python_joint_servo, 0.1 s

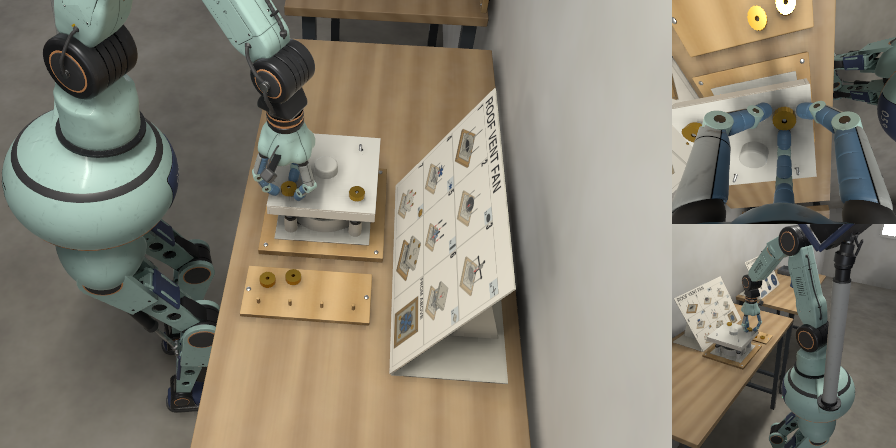R joints 40 11 125 7 40 -167, 281 -244 133, 0 0 -100, -52 85 0, 33, tips 0 -24 147, 21 13 147, -21 13 147. Torso joints 290. Base. Camera 160 -1111 1071, 15 62 -77, 98 -22 1
arm.servo_j([0.707, 0.185, 2.173, 0.125, 0.697, -2.921])
arm.gripper.move(0.033)
arm.move_thumb(0.000, -0.024, 0.147)
arm.move_index(0.021, 0.013, 0.147)
arm.move_middle(-0.021, 0.013, 0.147)
torso.move(0.290)
base.move(0.000, 0.000, 0.000)

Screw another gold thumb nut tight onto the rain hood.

arm.servo_j([0.707, 0.185, 2.173, 0.125, 0.697, -2.920])
arm.gripper.move(0.023)
arm.move_thumb(0.000, -0.019, 0.147)
arm.move_index(0.016, 0.010, 0.147)
arm.move_middle(-0.017, 0.010, 0.147)
